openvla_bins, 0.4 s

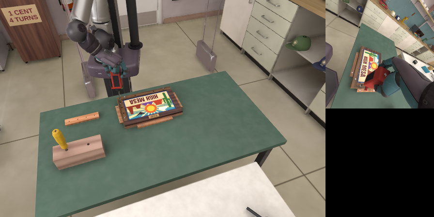R -208 -153 991, 0 69 72, 100 4 -4, 35, tips 11 21 124, 25 70 125, 7 72 125, -10 43 56, -22 42 51. Base. Camera 1675, 0 -69 -73

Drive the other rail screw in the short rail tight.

128 127 125 128 128 128 52 130 129 128 128 128 128 128 127 128 128 128 128 128 128 128 128 128 128
